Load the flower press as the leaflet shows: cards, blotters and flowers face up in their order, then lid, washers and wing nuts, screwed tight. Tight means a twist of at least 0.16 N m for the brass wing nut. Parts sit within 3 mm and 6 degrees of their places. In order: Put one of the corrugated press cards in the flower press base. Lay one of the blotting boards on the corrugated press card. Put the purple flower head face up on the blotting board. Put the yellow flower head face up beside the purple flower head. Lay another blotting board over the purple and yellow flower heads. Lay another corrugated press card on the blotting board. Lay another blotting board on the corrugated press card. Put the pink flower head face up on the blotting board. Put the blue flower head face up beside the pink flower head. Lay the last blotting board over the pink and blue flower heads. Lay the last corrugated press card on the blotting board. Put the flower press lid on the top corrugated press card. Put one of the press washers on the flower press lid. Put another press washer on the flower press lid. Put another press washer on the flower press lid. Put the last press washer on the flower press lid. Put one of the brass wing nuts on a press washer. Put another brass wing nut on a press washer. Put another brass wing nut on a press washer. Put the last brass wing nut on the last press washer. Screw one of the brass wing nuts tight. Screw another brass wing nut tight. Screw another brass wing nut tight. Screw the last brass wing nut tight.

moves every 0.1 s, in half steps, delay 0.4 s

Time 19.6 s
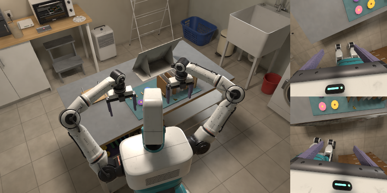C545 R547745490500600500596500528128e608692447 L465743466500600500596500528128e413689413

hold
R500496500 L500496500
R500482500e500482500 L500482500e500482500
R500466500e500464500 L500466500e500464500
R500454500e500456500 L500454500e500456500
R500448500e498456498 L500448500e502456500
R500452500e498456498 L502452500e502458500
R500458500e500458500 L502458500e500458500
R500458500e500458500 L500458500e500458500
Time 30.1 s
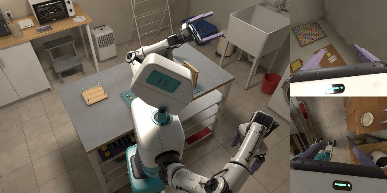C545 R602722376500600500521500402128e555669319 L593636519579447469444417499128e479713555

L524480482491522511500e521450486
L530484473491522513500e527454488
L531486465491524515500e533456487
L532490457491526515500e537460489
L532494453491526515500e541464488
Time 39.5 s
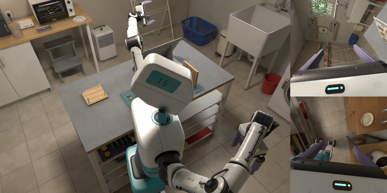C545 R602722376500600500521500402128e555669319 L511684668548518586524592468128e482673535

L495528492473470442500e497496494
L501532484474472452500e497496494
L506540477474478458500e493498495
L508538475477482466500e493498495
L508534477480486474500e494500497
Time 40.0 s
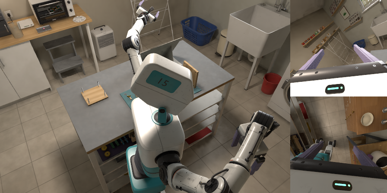C545 R602722376500600500521500402128e555669319 L509681672521509597584548477128e479672533

L508528479482488479500e496500498
L507520483489492487500e496500498
L505510492493496495500e498500500
hold
hold
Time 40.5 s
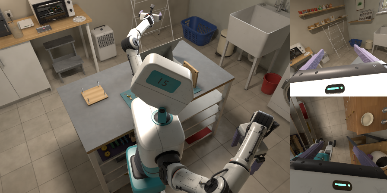C545 R602722376500600500521500402128e555669319 L510690666507526596599509490128e478671531

hold
hold
hold
L502506496498498496500
L505514488493496491500
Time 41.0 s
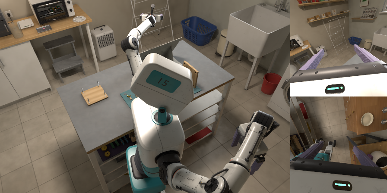C545 R602722376500600500521500402128e555669319 L511692664505531595600503494128e477671531

L512524477484492483500
L519536462478488478500e494502499
L527548445469484473500e490504499
L536556429463482469500e490502497
L542560408455480470500e490502497
L548562385449480472500e490502497
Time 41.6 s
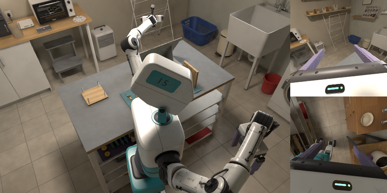C545 R602722376500600500521500402128e555669319 L513696661504538592600493498128e477671531

L550560363446482477500e490502495
L547550347444484483500e488502495
L540538336445486489500e488502497
L527526333445488495500e490502497
L514516336450492502500e492502497
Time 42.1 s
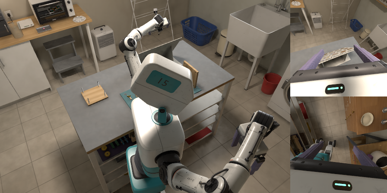C545 R602722376500600500521500402128e555669319 L524712636504570572593471524128e474671530

L503504349457494508500e492502497
L492496368463496509500e494502499
L486494391469498511500e494504499
L485492417477500510500e496502500
L487494445485500507500e498502500
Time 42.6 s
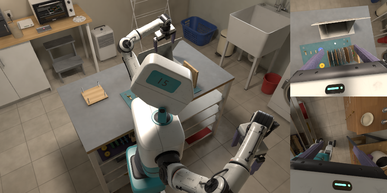C545 R602722376500600500521500402128e555669319 L532720592502594533587482546128e471671528

L492496473490500505500e500502502
hold
L500500500
hold
hold
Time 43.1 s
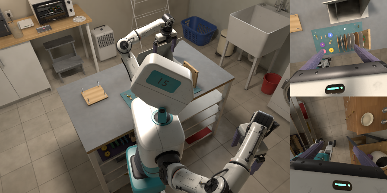C545 R602722376500600500521500402128e555669319 L528718569494599513587499549128e469672527

L502526500500500500460
L502554500502500500460
L500584502502500500460
L500602502
L500614500500500500460e481530518
L500614500500500500460e487526515
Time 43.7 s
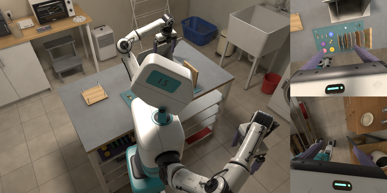C545 R602722376500600500521500402128e555669319 L528720569493599512587500549128e469672528

L500610498500500500460e493526517
L500602500500500498461e497524516
L500578500
L500550500
L500524498
